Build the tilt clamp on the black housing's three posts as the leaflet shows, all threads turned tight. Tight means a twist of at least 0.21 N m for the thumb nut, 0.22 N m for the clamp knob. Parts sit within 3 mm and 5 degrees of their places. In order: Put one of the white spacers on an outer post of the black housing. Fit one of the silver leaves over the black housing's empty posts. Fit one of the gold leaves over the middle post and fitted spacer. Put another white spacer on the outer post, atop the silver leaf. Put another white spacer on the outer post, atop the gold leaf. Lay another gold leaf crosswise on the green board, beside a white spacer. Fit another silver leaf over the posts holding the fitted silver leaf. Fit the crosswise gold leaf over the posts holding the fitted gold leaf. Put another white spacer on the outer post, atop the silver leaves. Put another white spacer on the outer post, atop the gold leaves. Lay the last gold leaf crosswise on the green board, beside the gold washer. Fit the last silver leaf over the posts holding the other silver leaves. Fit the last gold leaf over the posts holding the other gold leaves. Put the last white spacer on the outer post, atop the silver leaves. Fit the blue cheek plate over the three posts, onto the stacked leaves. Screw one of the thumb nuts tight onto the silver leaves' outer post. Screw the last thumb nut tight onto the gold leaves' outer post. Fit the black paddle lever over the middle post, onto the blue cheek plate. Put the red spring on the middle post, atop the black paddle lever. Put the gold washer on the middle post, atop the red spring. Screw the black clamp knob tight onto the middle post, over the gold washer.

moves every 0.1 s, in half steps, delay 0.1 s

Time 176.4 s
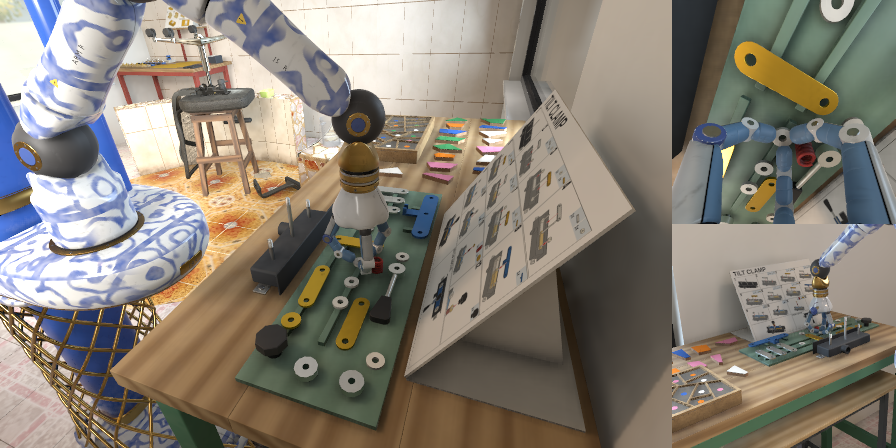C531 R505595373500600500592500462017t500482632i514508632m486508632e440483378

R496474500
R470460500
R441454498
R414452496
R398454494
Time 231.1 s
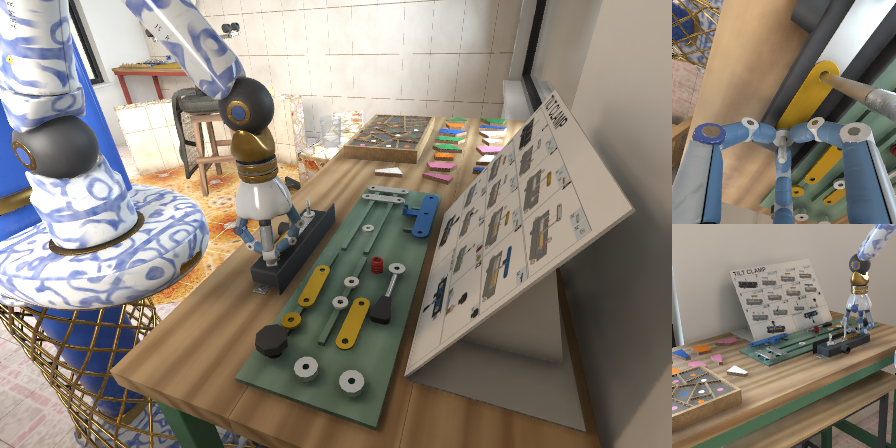C531 R467589374500600500593500463019t500481632i515507632m485508632e414464380

Rt500496500i505503500m496503500
Ri504503500
Rm497502501
hold
R500496500t500498501i502502501m498502501
R500484500500502500500t500495500i505503500m495503500
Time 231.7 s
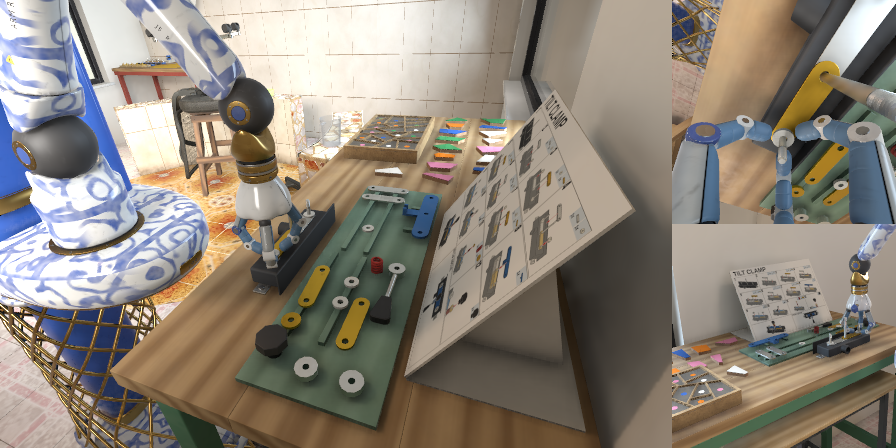C531 R467589374500600500593500463030t500477632i520511632m480511632e414464380

R500472500500506500500t500495500
R499466497501522503500i503502500
R498468495502542505500
R500480494505564508500
R503494492507580509500
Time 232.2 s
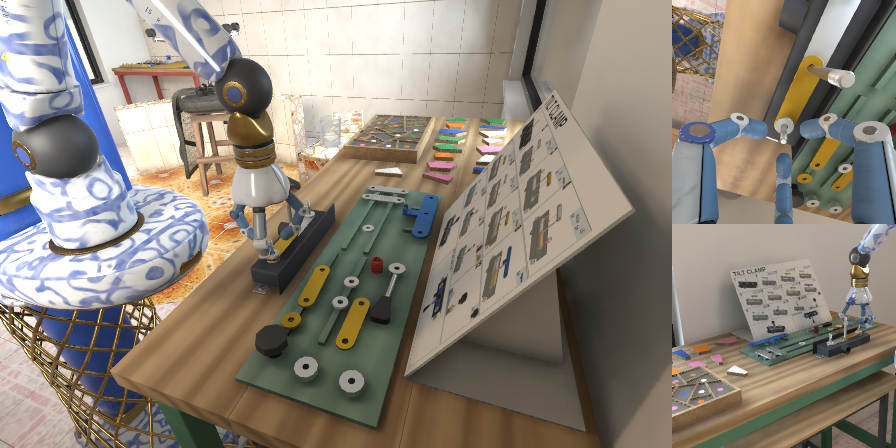C531 R466582373498600501585502447040t500472632i524514632m476514632e410462382

R521504482510588508500
R539506474511588506500
R560508465511590504500
R571510462510586502500
R564516464509572499500
